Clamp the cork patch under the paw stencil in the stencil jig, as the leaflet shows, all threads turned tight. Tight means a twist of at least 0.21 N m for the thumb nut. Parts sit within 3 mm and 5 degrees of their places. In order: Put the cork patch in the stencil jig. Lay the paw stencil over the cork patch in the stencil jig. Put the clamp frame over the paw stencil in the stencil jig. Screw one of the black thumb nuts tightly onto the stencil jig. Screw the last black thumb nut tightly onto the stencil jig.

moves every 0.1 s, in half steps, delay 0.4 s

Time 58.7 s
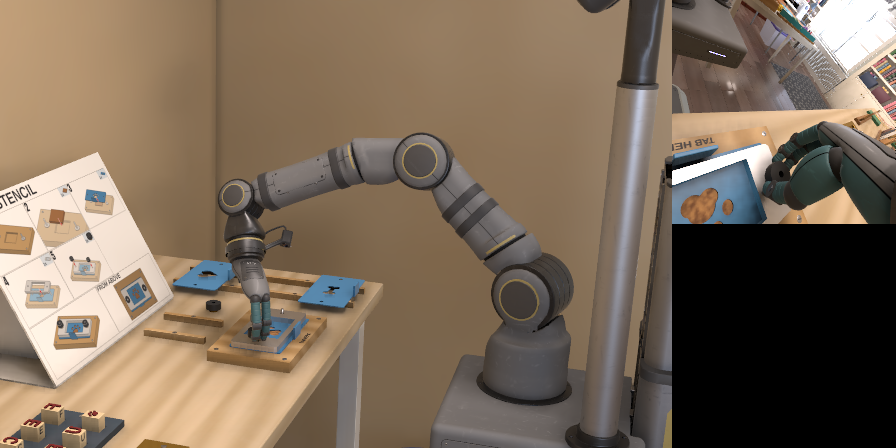C516 R473662652500600501503501400019t513523604i520555605m505556605e542587662

R498502499500622500500
R498502499500608500500
R500502500500594500500
R499502502500584500500
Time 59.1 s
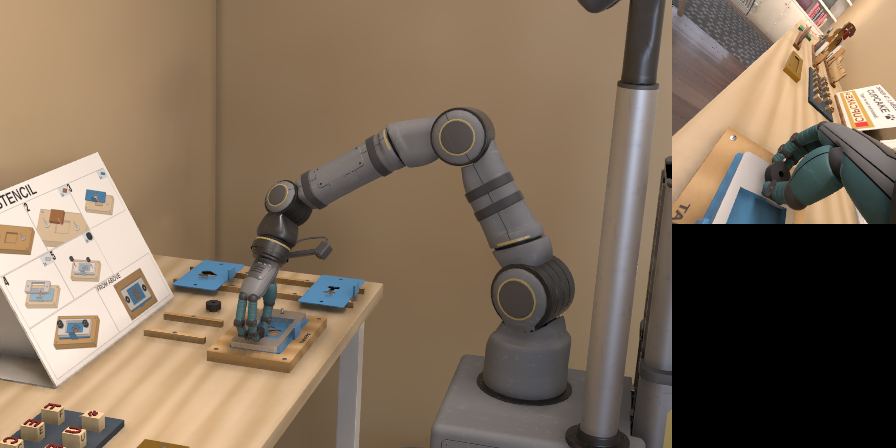C516 R473662652501600500432501426019t513523604i520555605m505556605e555577654

R499502502500576500500e512494455
R497502500500568503500
R498502499500564503500
R499502502500564500500
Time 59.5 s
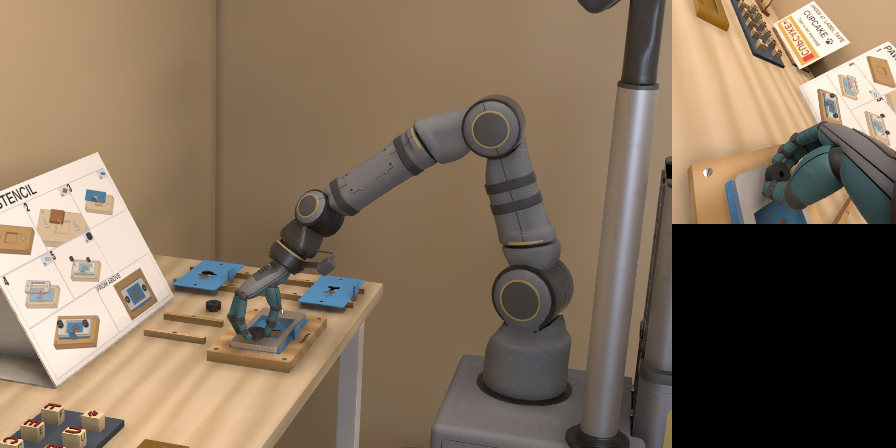C516 R472662652501600500401501484019t513523604i520555605m505556605e562573645

R499502502500572500500e487504454
R497502503501584498500
R497500503503596500500
R497500503503608500500
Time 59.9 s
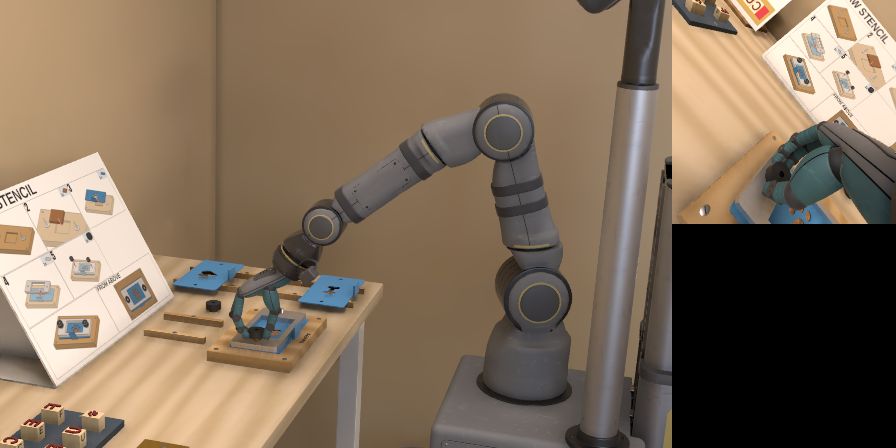C516 R472662651500600499403500526019t512524604i520555605m505557605e563572638

R497500503502616501500
R497500503502622501500
R499500504502622501500
R499500504501622498500
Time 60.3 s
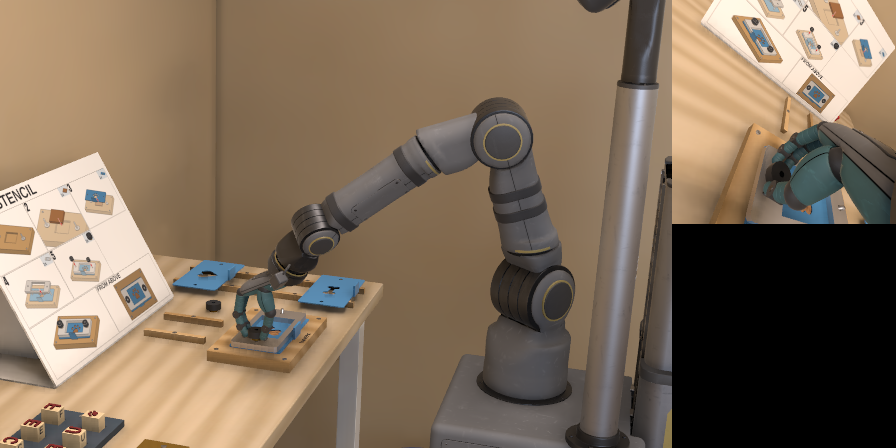C516 R472662652501600499430501571019t512524604i520555605m505556605e558575628

R499500504500622500500
R500500503500622500500
R500500503500622500500
R500500503498622499500
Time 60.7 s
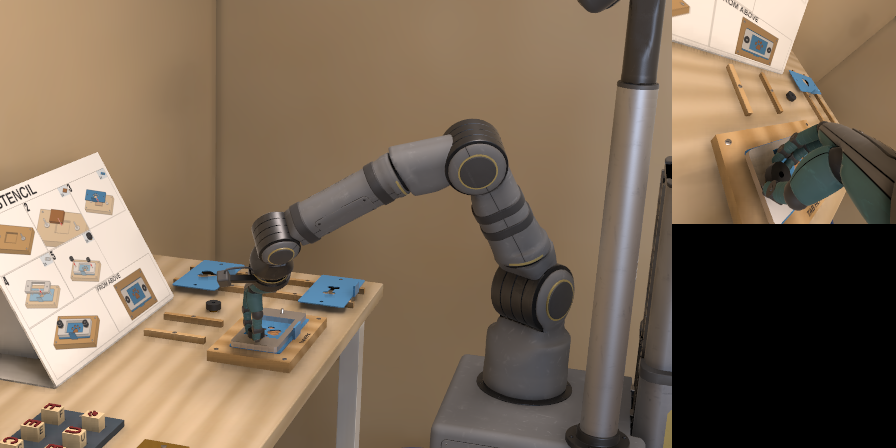C516 R472662652499600500498500600019t512523604i520554605m505556605e545584618

R500500503498616499500t502523491i498490497m500487495
R502500501498600499500t502526490i498488496m500485494
R502500501500582500500
R502500501500560500500
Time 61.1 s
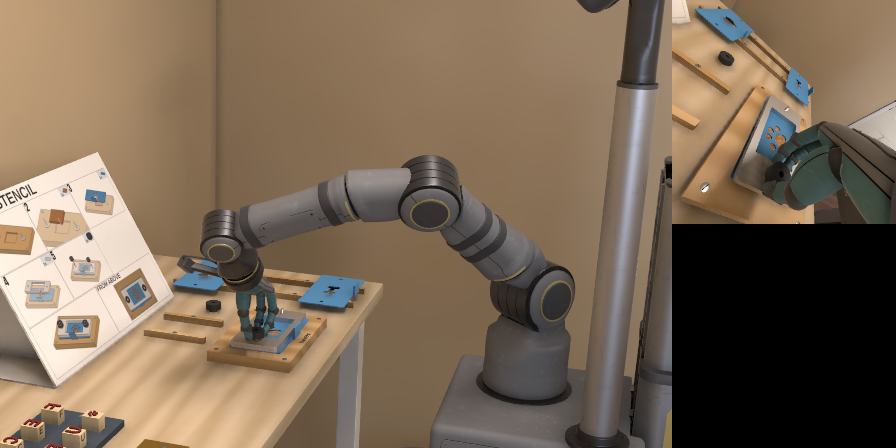C516 R472662652499600501569500573019t512524604i520555605m505557605e529598619

R502500501500540500500
R502500501499520502500t503523492i498490497m499486495
R500500500499508502500
Rt504526490i497488496m498485494
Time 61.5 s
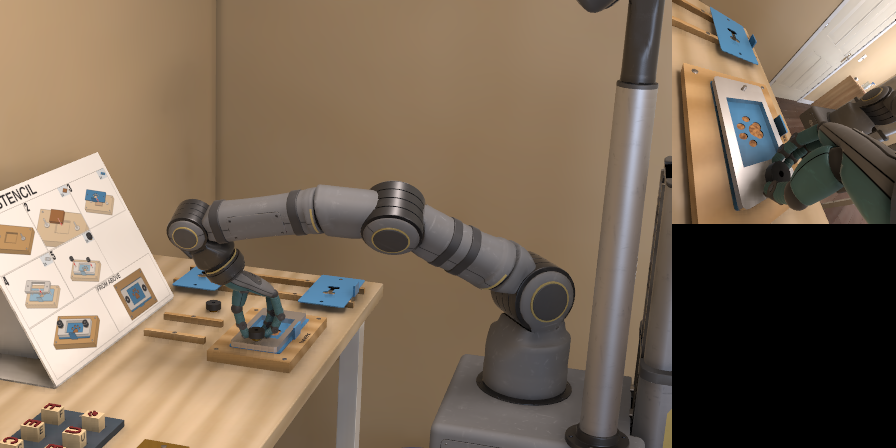C516 R472662653500600501598500520019t512524604i521555605m506557605e522606627

hold
hold
Rt502516495i499493498m500491497
Rt500503500i501499500m501499500
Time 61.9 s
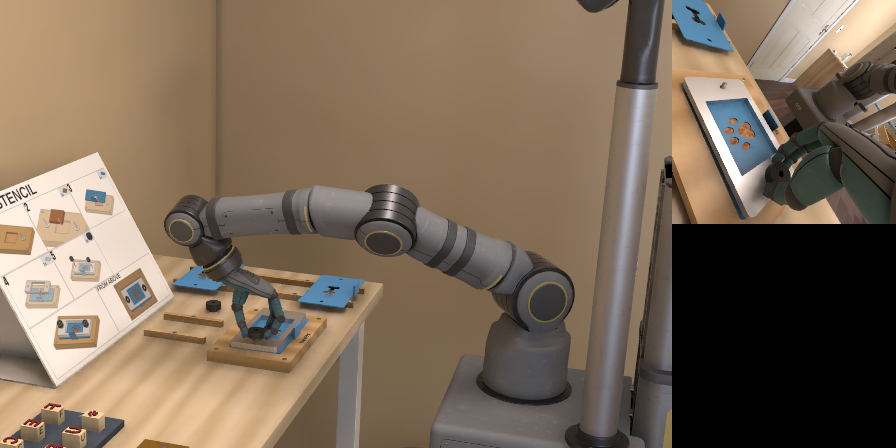C516 R472662653499600501600501507020t511523604i520555605m507557605e521607629

Rt499499500i501501500m501501500
Rt499499500i500501500m501502500
Rt499498500i500502500m500502500
Rt499498500i500502500m500502500
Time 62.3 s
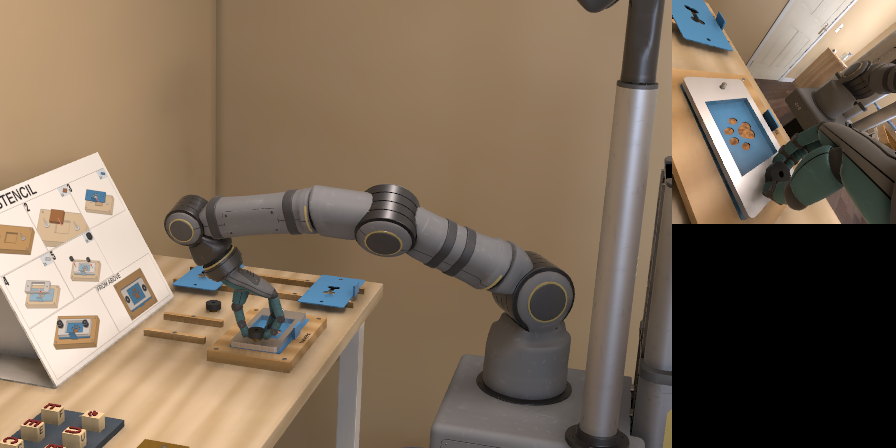C516 R472662653499600501600500506021t512523605i520556605m505557605e521607629

Rt500492500i500507500m500507500
Ri500507500m500506500
Rt501495500i500505500m499503500
Ri500501500
R502496501500494500500
R503488500500480500500
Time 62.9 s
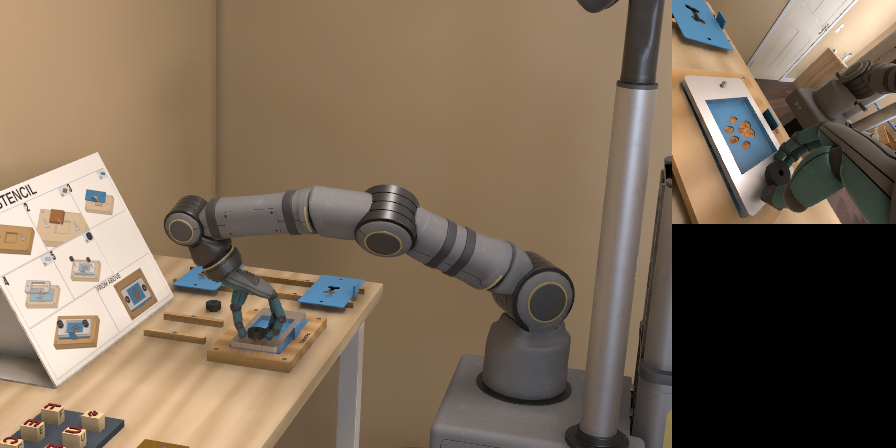C516 R472662652499600501600501507035t512516605i520563605m506564606e521607629

R504482498500460500500
R503480497500436500500
R501484498500414500500
R500490503500392500500
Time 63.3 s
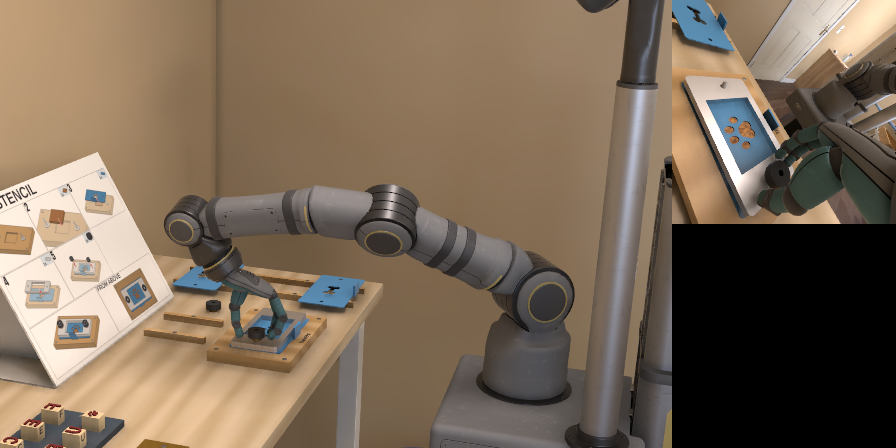C516 R472661652499600501599500511037t512514605i520564605m505565606e522606628

R500496503500378500500
R500498503500370500500
R500498503502366501500
R500498503502366501500
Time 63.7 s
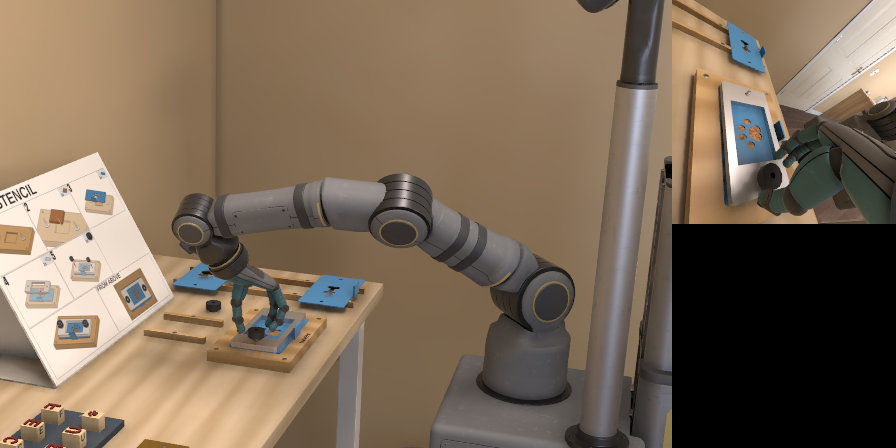C516 R472658652499600500582501557037t512514605i520564605m505565606e528598621

R502500501502366501500
R500500500500368500500
R500500500500368500500
R497500500500368500500
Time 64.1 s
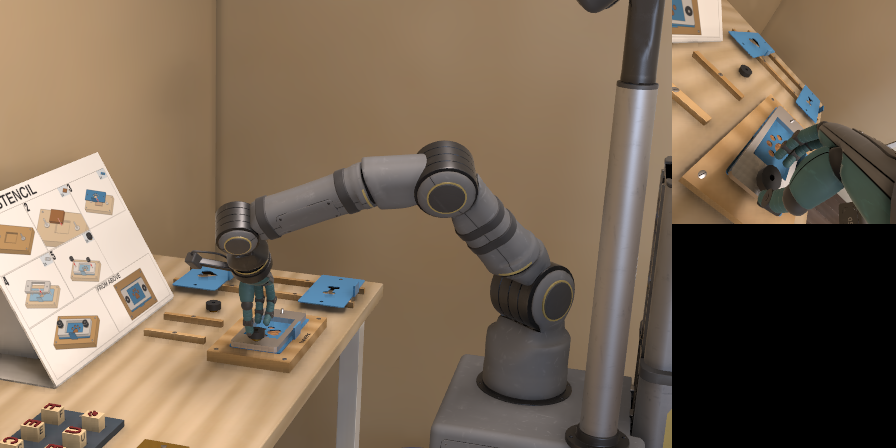C516 R472658653499600499513501599037t512514605i520564605m505564606e545584618

R500500500500376500500
R499500502499398502500
R499498502499420502500
R497498503499432502500
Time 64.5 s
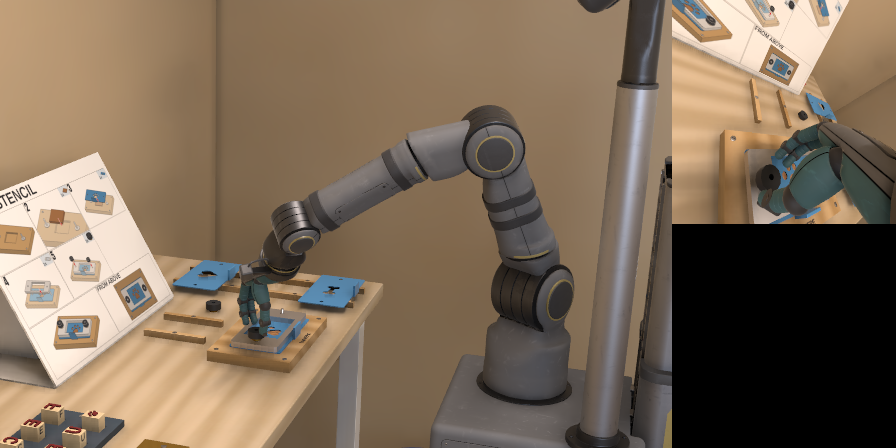C516 R472658652500600499435501576037t512514605i520564605m505564606e560574630

R497498503500434500500e501500533
R497498503500434500500
R497498503500432500500
R498498499500430500500e484506534
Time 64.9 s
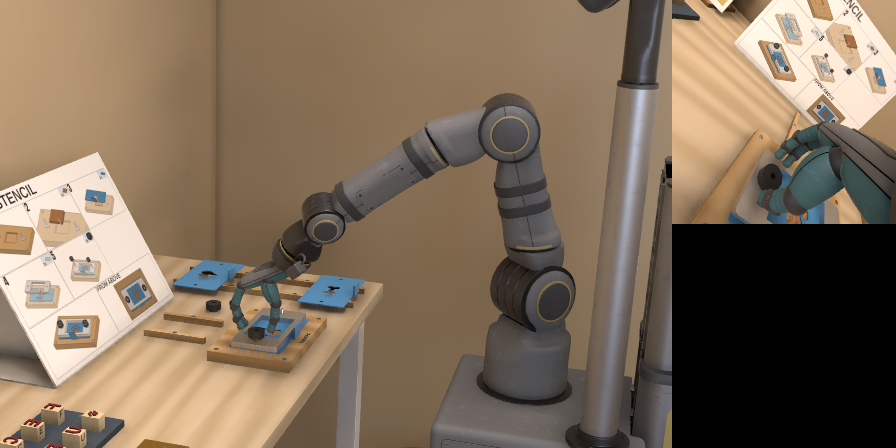C516 R472658652501600499404501529037t512514605i520564605m505564606e565572638

R498500499499422502500
R499498502499402502500
R499500502497380500500
R499500502500368500500
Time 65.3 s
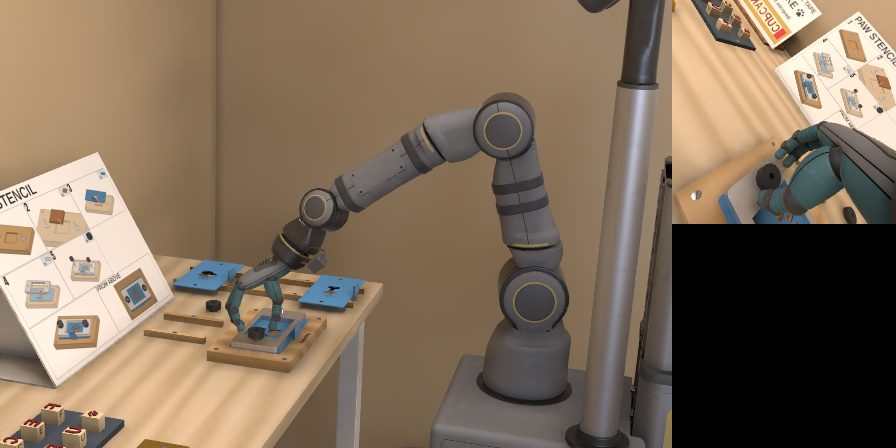C516 R472658652501600500401501487037t512514605i520564605m505564606e563572643

R499500502500366500500
R502500501500366500500
R502500501498366499500
R502502501498368499500
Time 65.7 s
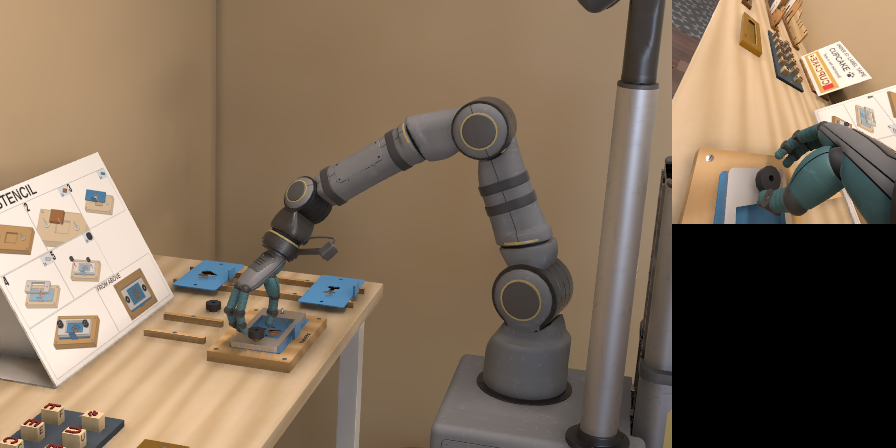C516 R472658652501600500432501427037t512514605i520564605m505564606e554577652

R502502501500368500500
R502502501500368500500
R502504501501372498500
R502510501501384498500
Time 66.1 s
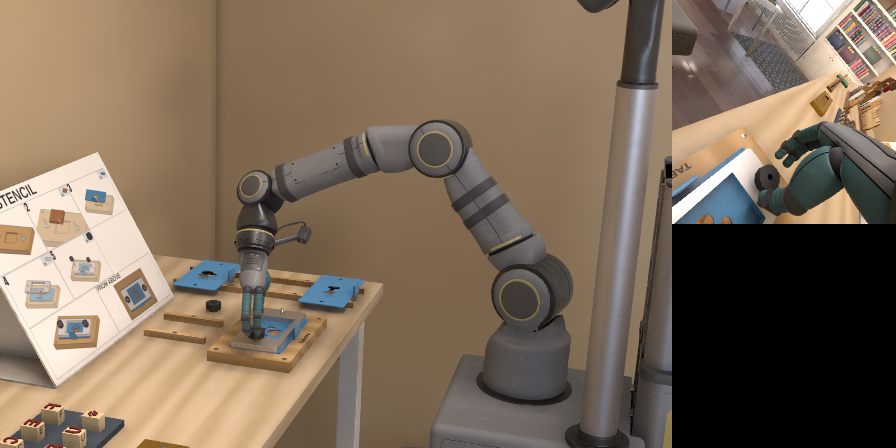C516 R472658652500600500510500400037t512514605i520564605m505564606e539589660

R501516498501400498500
R501516498500424500500
R501510498500448500500
R502504501500474500500
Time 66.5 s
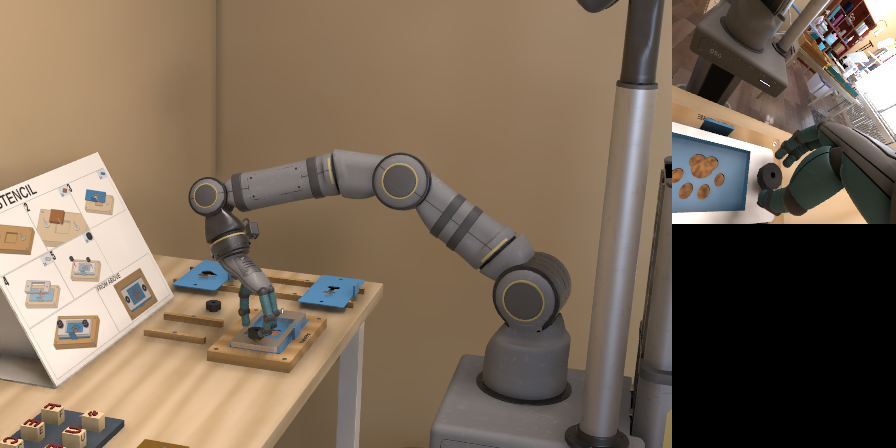C516 R472659652500600501578500438037t512514605i520564605m505564606e526602657

hold
hold
hold
Rt500506500i500496500m500495500
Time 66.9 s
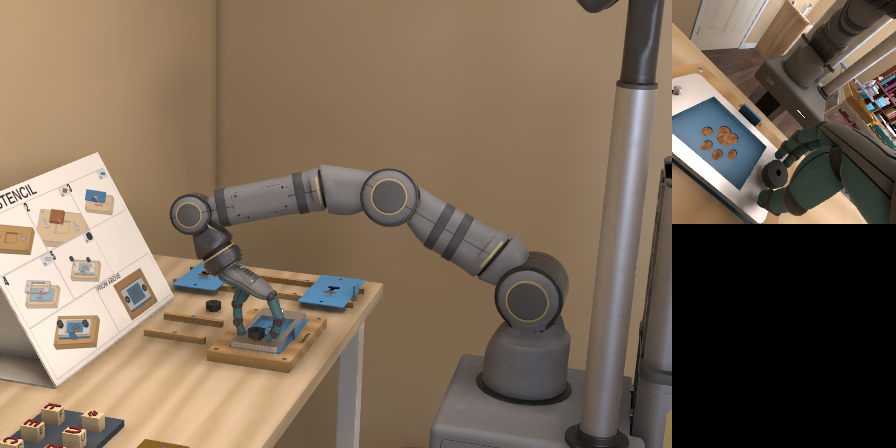C516 R472662652500600500596500472037t512514605i520564605m505564606e523605653

Ri500495500
Rt500506500i500495500m500495500
Rt500505500i500495500m500494500
Rt500505500i500495500m500494500
Rt500500499i500495500m500494500
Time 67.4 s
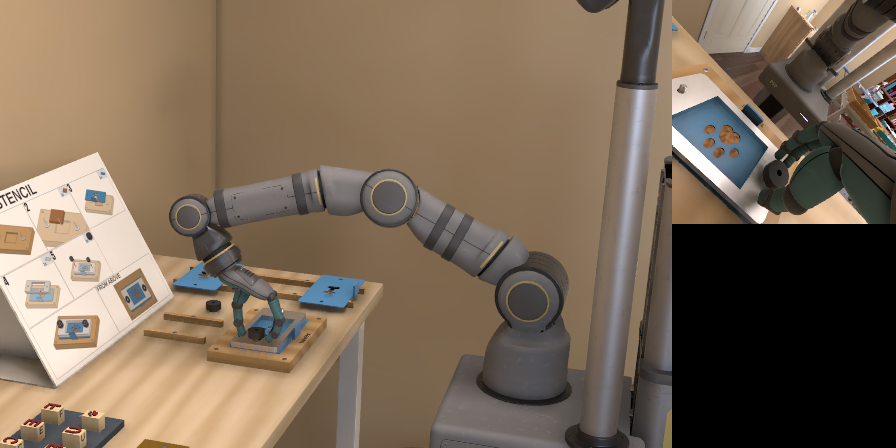C516 R472662652500600501596500472031t512518605i520561605m505561606e523605653

Rt500502499i500499500m500499499
Rt501511497i499496499m500496498
Rt502522493i498492497m500492496
Rt503530489i498487495m500487494
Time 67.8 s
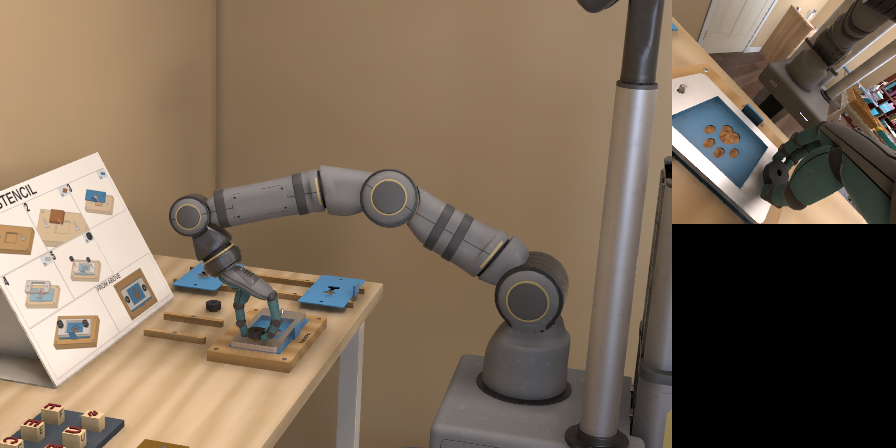C516 R472662652500600501596500472023t512520605i520557606m505556606e523605653

R500498500500508500500i498487495
R502498501500526500500t504527490
R502498501500552500500i498487496
R502498501500584500500t504527489
R500498500500606500500e536460529
R499498502500618500500
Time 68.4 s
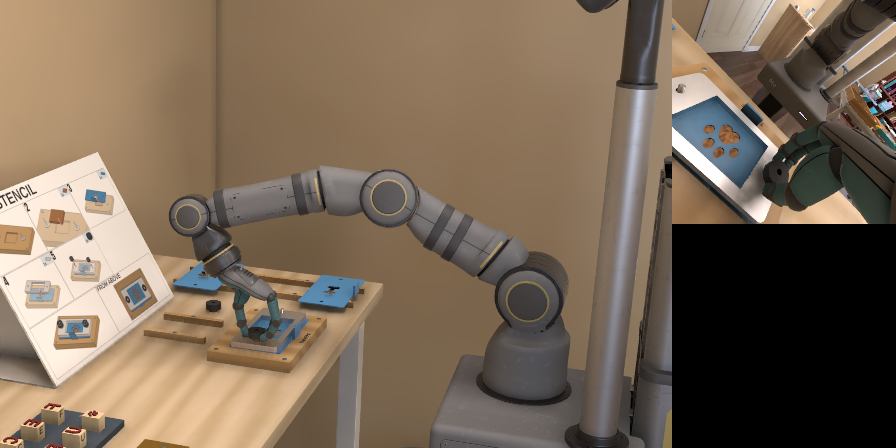C516 R472662652500600501594500467020t512523604i520556605m506555605e523605654

R500498500500622500500
R500498500499622502500
R500498500499622502500
R500498500499622502500
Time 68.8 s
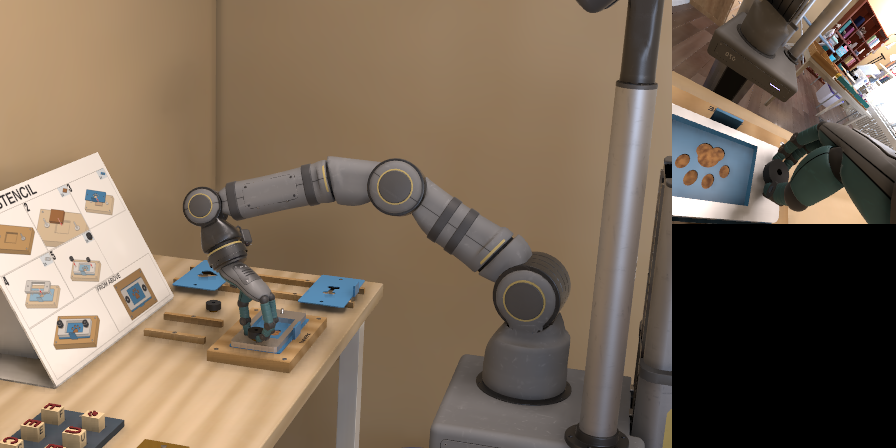C516 R472662652501600501559501420020t512523604i520556605m506555605e529599659

R500498500500622500500
R500498500500622500500
R500498500500622500500
R500498500500622500500
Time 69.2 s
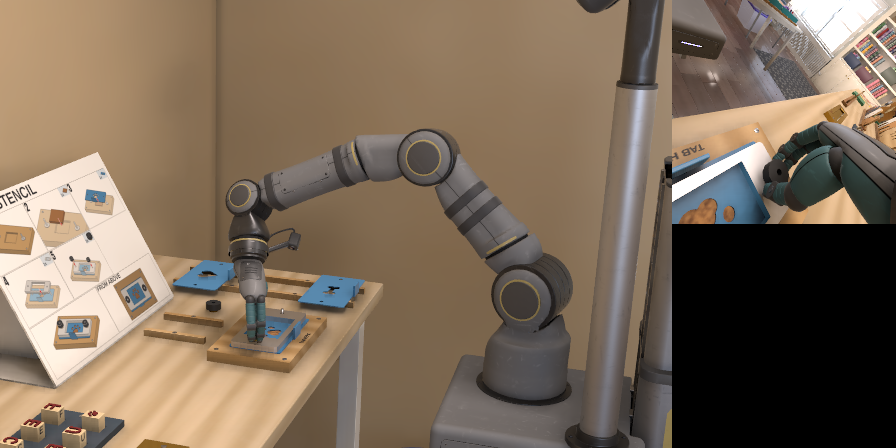C516 R472662652501600500486500401020t512523604i520555605m506555605e542586659

R500498500500616500500t505528489
R500498500502602501500
R500500500502590501500
R500500500502580501500e521490455
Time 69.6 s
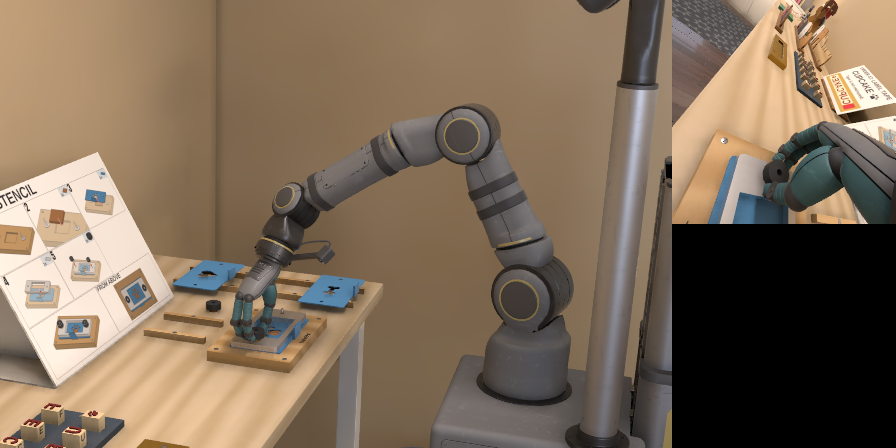C516 R472662652501600500427501432020t512523604i520555605m506555605e552578654

R498500499500572500500
R498500499500564500500
R498500499500562500500
R498500499501566498500
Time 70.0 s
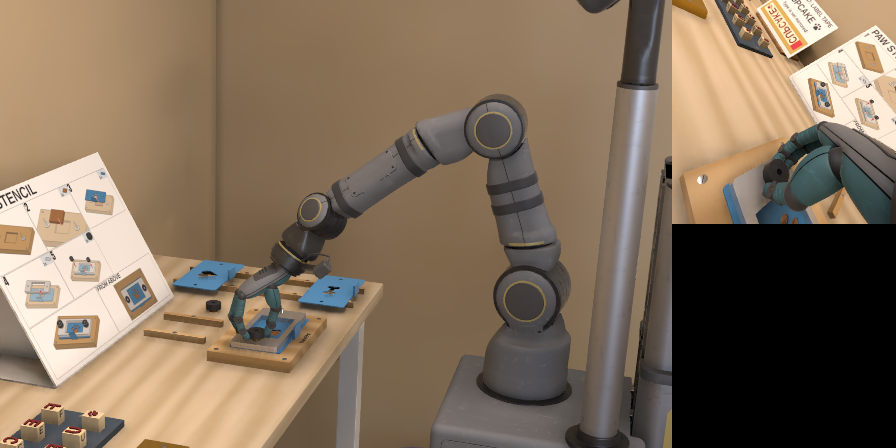C516 R472662653501600499400501496020t512523604i520556605m506555605e562573643

R498500499501576498500
R497498500503584500500t507527489
R499498502503598500500e465520433
R499498502503610500500
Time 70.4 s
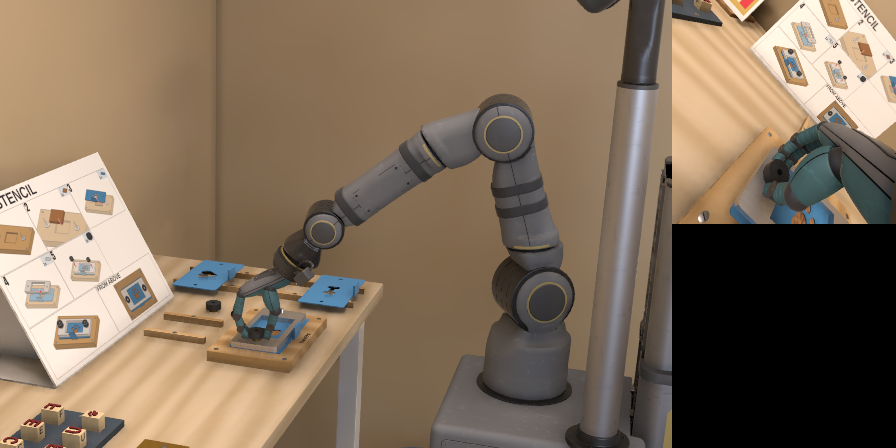C516 R472662652500600498407501536020t511523604i520556605m506555605e563572636

R497498500503620500500
R497498500503622500500
R497498500501622498500
R497498500501622498500
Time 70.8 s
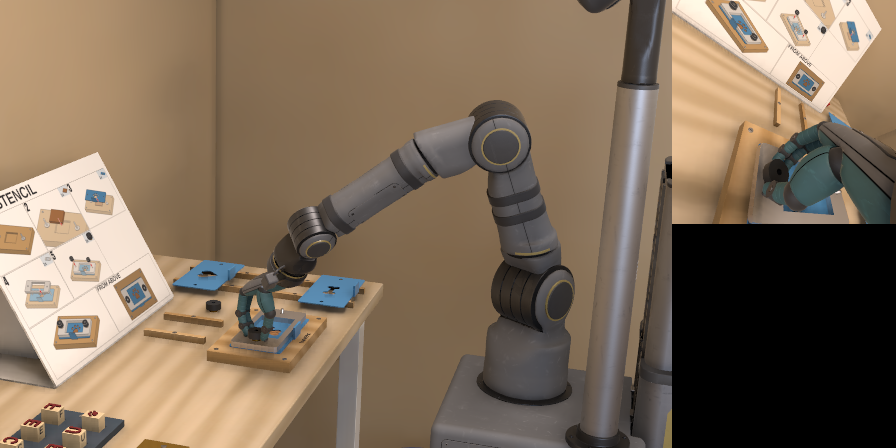C516 R473662652500600498442501582020t513523604i520556605m506555605e557575626

R497498500501622498500
R499498502500622497500
R499500502498622499500
R497500503498622499500
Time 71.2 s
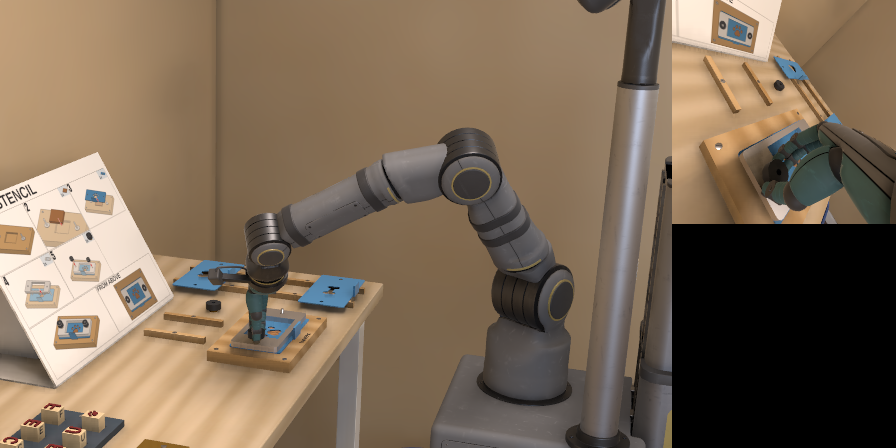C516 R473662652498600499515501599020t513523604i520556605m506554605e544586616

R499498502498612499500
R499498502498596499500
R500498503497574497500
R500498503497554497500
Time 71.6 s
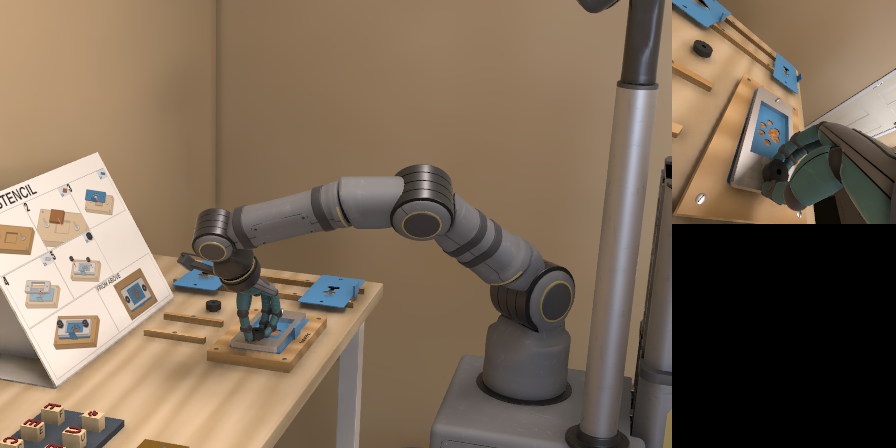C516 R472662652498600501580501560020t513523604i520556605m506555605e529599618

R500498503498532499500t503527489
R500498503498516499500
hold
hold
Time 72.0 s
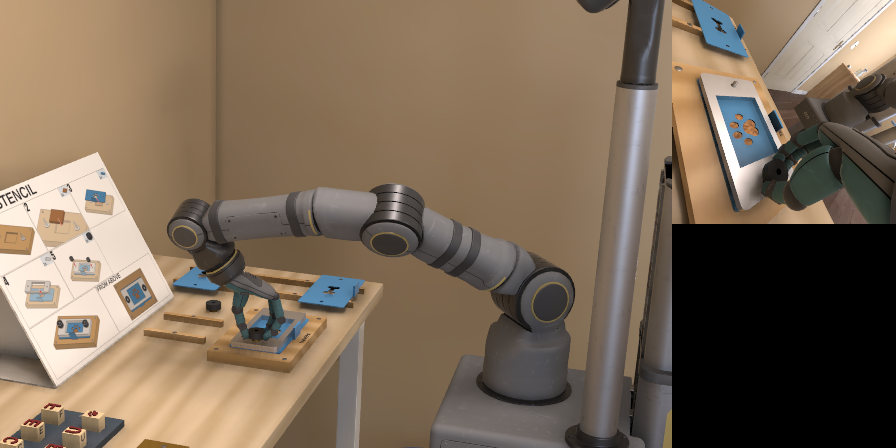C516 R472662652499600501599501513020t514523604i520556605m506555605e522606626

Rt503524491i499487496m499489496
Rt501511497i499494498m499495498
Rt500499500i499500500m500500499
Ri499501500m500501500
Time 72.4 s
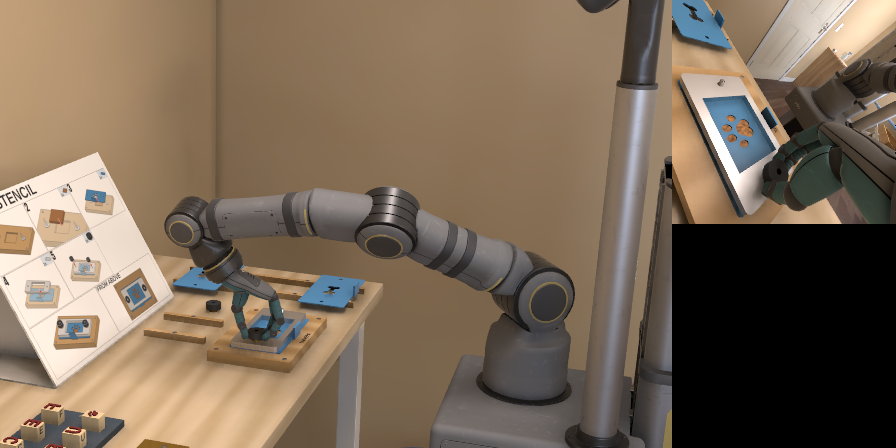C516 R472662652499600501600501506020t513523604i521556605m506555605e522607627

Rt500499500i500502500m501501500
Rt500499500i500502500m500502500
Rt500497500i500504500m500504500
Rt500492500i500506500m500508500
Rt500494500i500504500m500506500
hold
Rt500499500
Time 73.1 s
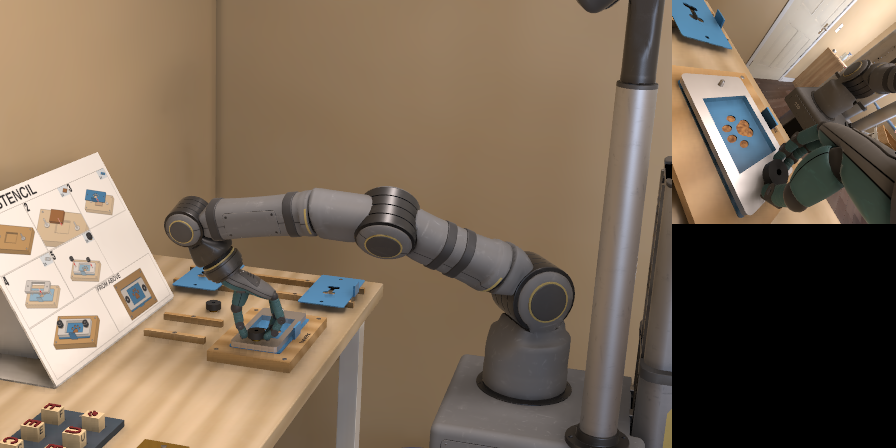C516 R472662652500600500600500506027t513520604i520560605m506558605e521607627

R500494503500488500500
R500486503500472500500
R502480501500448500500
R502480501500428500500
R502486501500406500500
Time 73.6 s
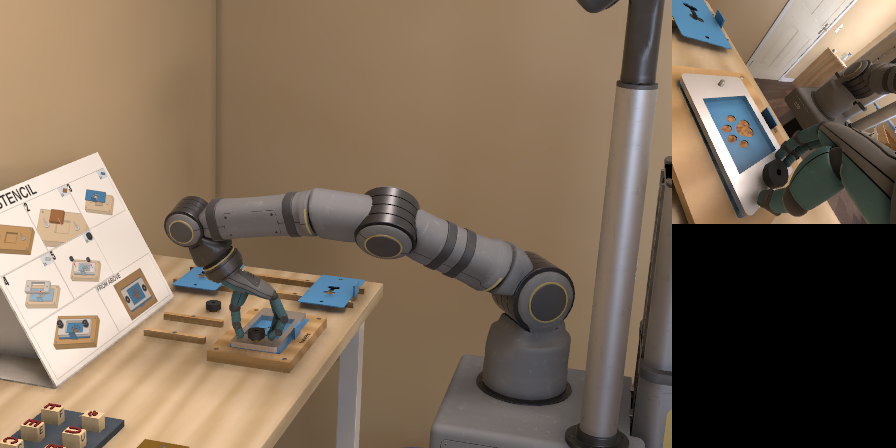C516 R472662652500600500600500507037t513514604i520564605m506564605e522607627

R500492503502386501500
R500496503502372501500
R500498503500366500500
R500498503500366500500
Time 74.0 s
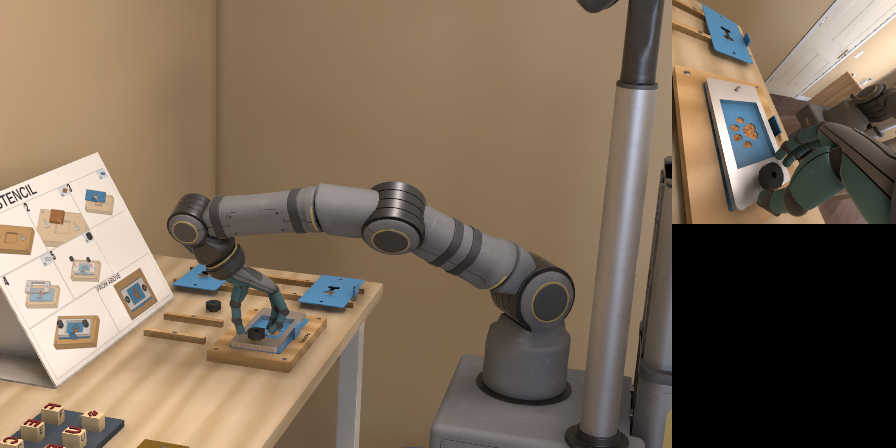C516 R472659652499600500592501540037t513514605i520564605m506564605e527601621

R500500503500366500500
R500500503502368501500
R500500500500368500500
R498500499500368500500
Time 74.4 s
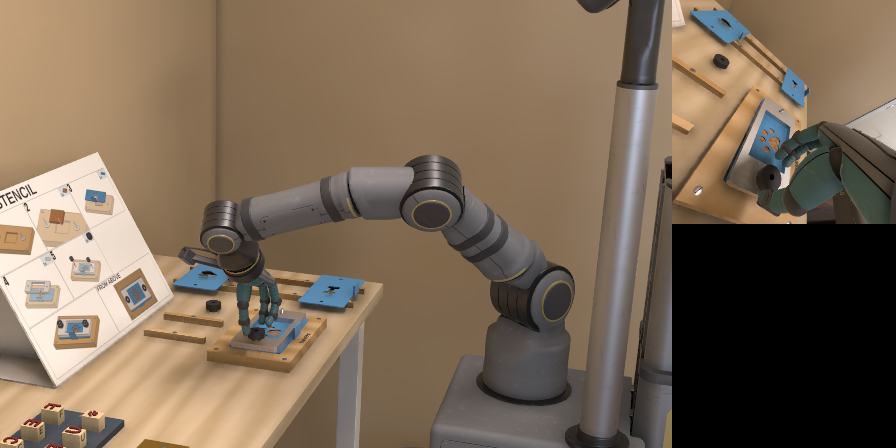C516 R472658652499600499536501593037t513514605i520564605m506564605e542587616

R498500499499368502500
R500500500499384502500
R499498502499408502500
R497498503500428500500
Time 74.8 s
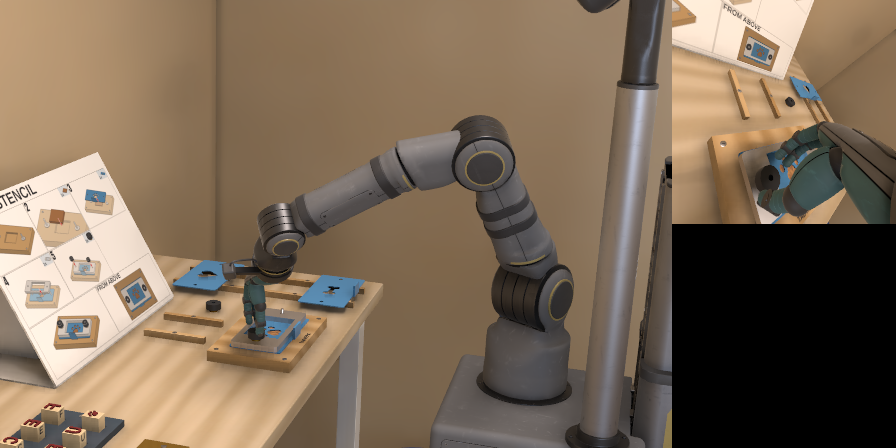C516 R472658652500600499454501589037t513514605i520564605m506564605e558575626

R497498503500434500500
R499500504500434500500e500500534
R500500503500432500500
R499498502500432500500
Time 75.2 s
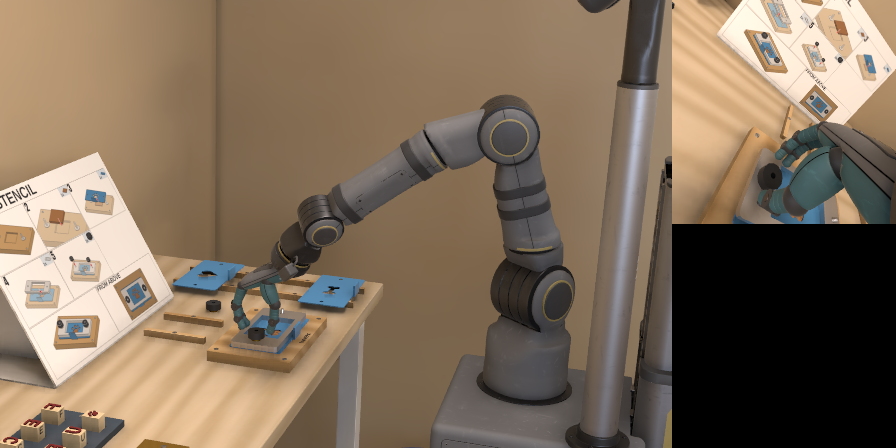C516 R472659652501600499408501539037t513514605i520564605m506564605e564572636

R497498500499428502500e481506534
R496498499499414502500
R499498502497392500500
R498498499497374500500
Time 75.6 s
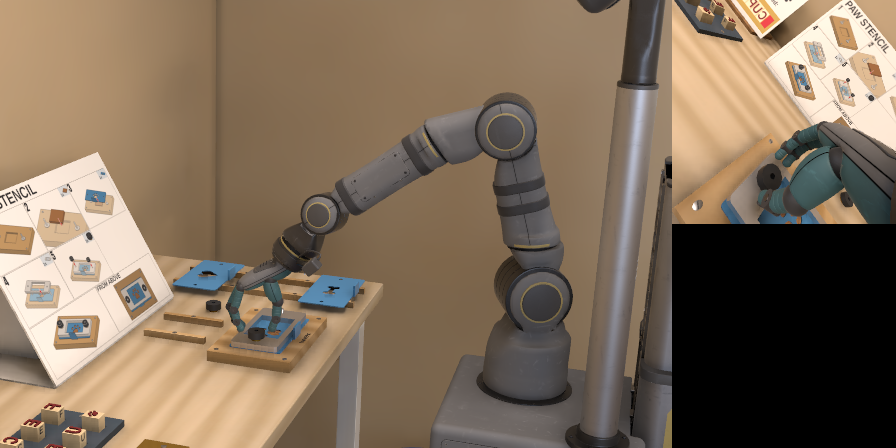C516 R472659652501600500400501499037t513514605i520564605m506564605e564572642

R499500502499368502500
R500500503499366502500
R502502501500366500500
R502502501500366500500
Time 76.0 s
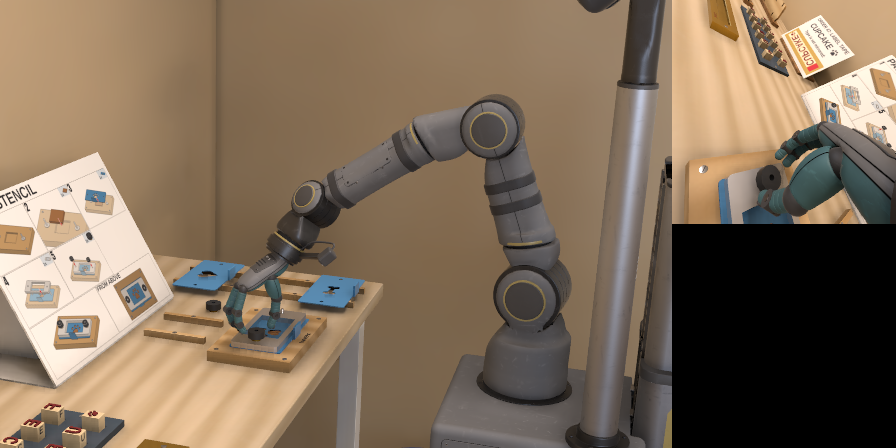C516 R472658652501600500417501445037t513514605i520564605m506564605e556575650

R503502500501368498500
R502500501501368498500
R502500501501368498500
R502506501500376500500
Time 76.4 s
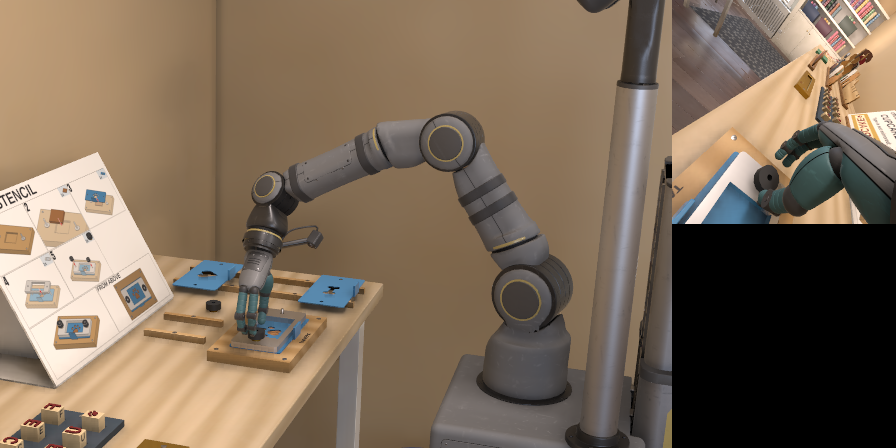C516 R472658652500600500486500401037t513514605i520564605m506564605e541586658

R503514500500388500500
R503518500500410500500
R500514500501434498500
R500508500501460498500
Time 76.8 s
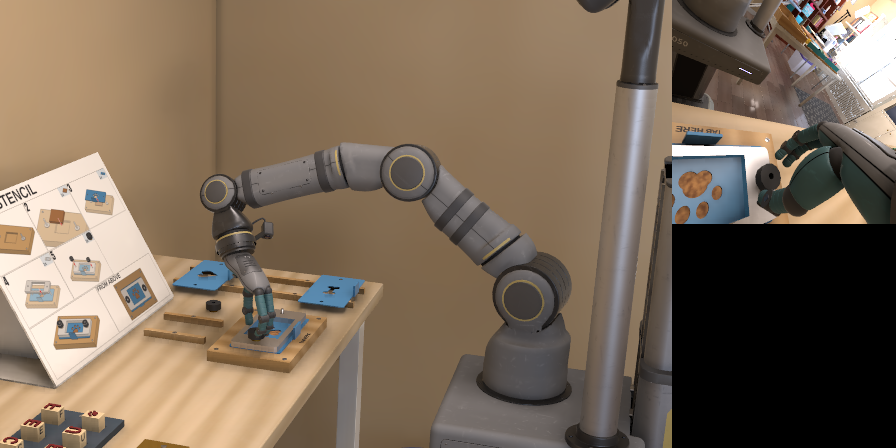C516 R472659652500600501564501424037t513514605i520564605m506564605e528600657

hold
R502500501500494500500
hold
hold
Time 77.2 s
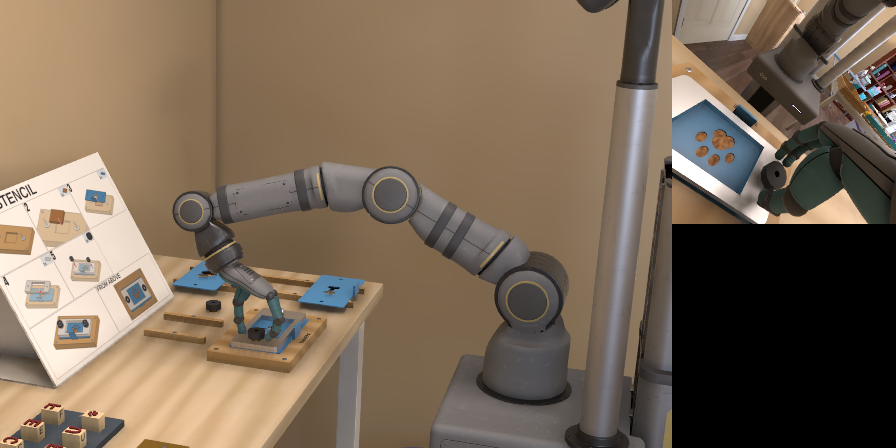C516 R472662652500600501595500467037t513514605i520564605m506564605e523605653

Rt500502500i500499500m500499500
Rt500506500i500495500m500495500
hold
Rt500505500i500495500m500495500
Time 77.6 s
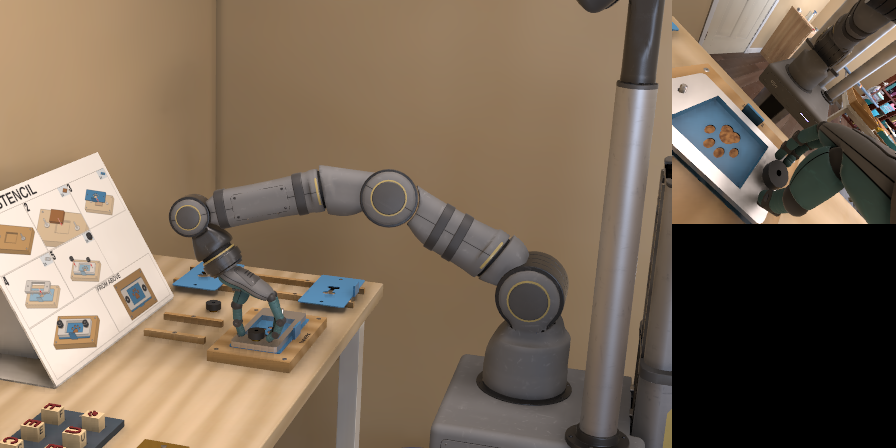C516 R472662652500600501596500473037t513514605i520564605m506564605e523605652

Rt500504500i500495500m500495500
Rt500504500i500495500m500495500
Rt500499500i500495500m500495500
Rt500499500i500500499m500498500
Rt501509498i499496499m499497499
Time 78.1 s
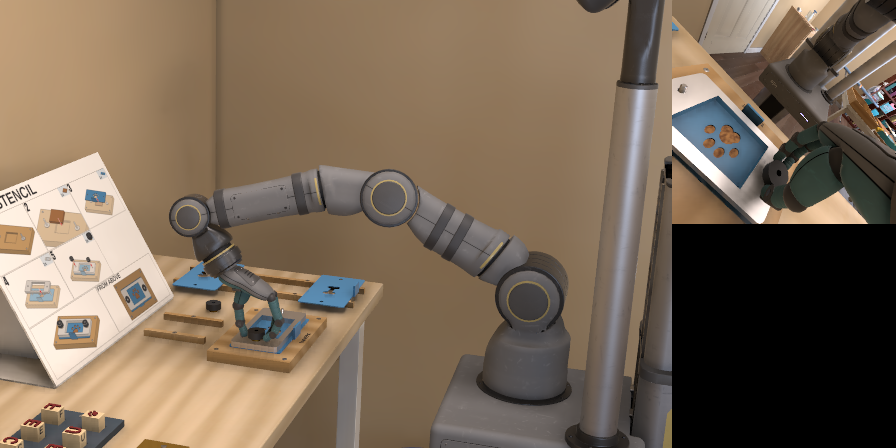C516 R472662652500600501596500472026t513520605i520558605m506559605e523604652

R499500502t502521494i499491497m499493497
Rt503530489i498486496m499488495
R500500500500516500500i498486495
R502500501500536500500i498485495m500487494
R502500501500568500500
R500500500500594500500
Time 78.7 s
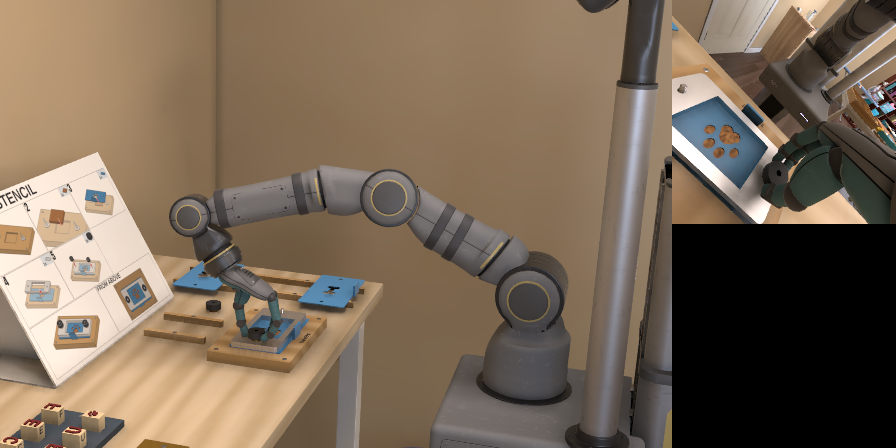C516 R472662652500600501596500472021t513522604i520556605m505555605e523605652

R500498500500612500500m499488495
R500498500500618500500
R500498500499620502500
R500500500499622502500e570428502
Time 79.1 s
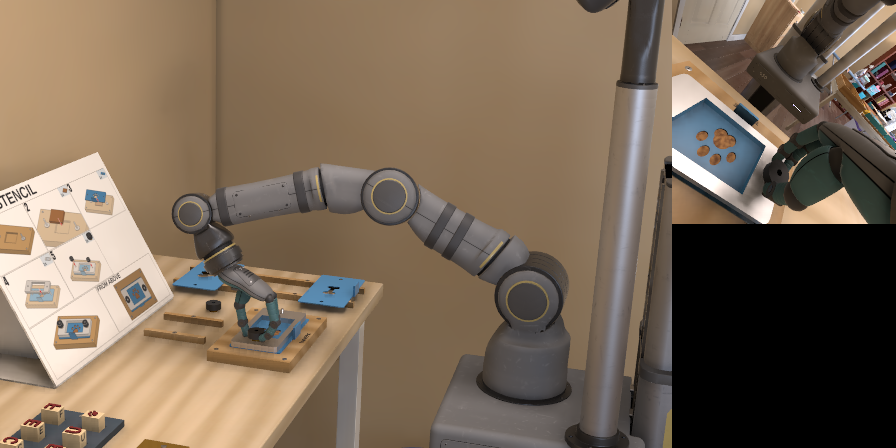C516 R472662652500600501585500447019t512523604i521555605m506554605e526602656

R499500502500622500500
R499498502500622500500
R499498502500622500500
R500500500500622500500
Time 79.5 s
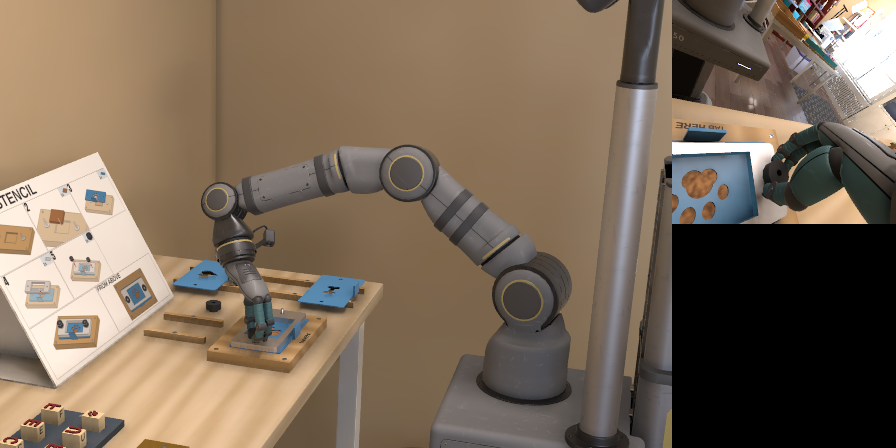C516 R472662652500600501527501404019t512522604i521554605m506554605e537591660

R499500502500622500500
R499500502500620500500t505528489
R499500502502612501500
R500500503502598501500
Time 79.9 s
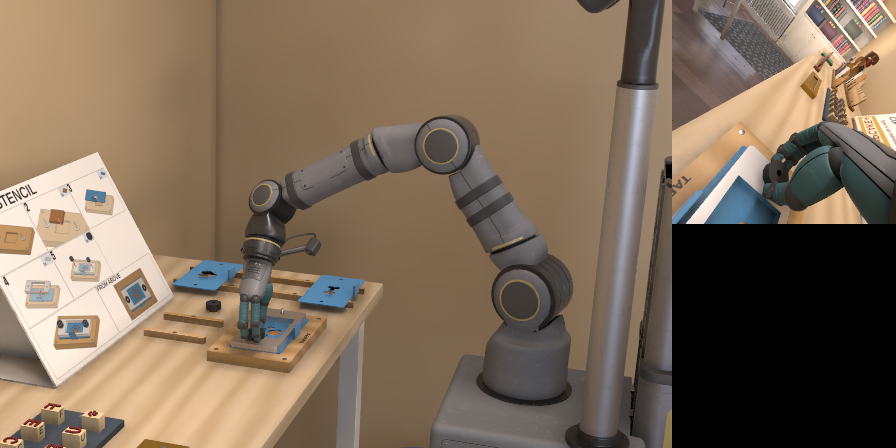C516 R472662652501600500451501413019t512522604i521554605m505554605e550579655

R502500501502588501500
R500500500500576500500
R500500500500568500500
R499500502500560500500
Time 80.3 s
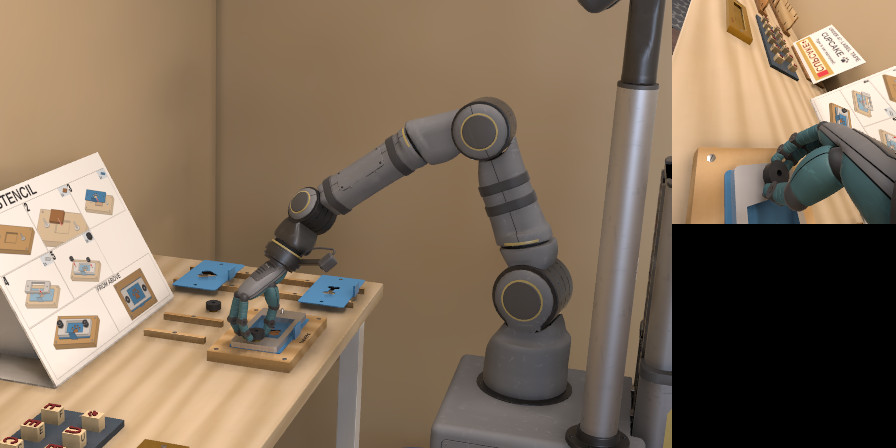C516 R472662652501600500405501468019t512523604i521554605m505554605e560573646

R499500502500558500500e497500461
R500500500500564500500
R499500502501576498500
R499500502503588500500
